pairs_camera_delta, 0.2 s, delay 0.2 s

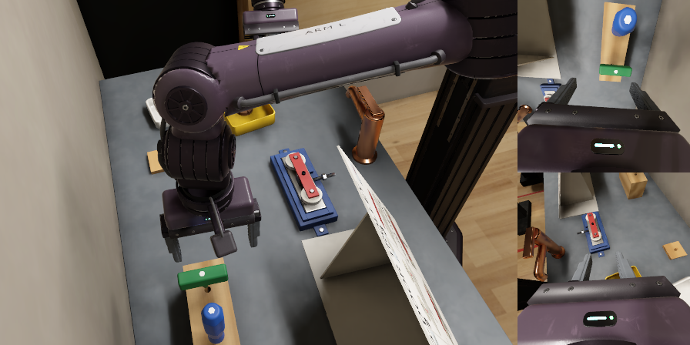R 32 -210 945, 9 100 4, -99 9 -5, 44. L -63 105 664, 1 63 78, -98 17 -13, 100. Base. Camera 774, -2 -63 -78

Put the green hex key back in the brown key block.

R: position x=+0 y=+0 z=+0 | L: position x=+37 y=-41 z=-19 rotation rx=+0.1 ry=+0.2 rz=-0.2 | base forward=+0 left=+0 turn_left=+0.0
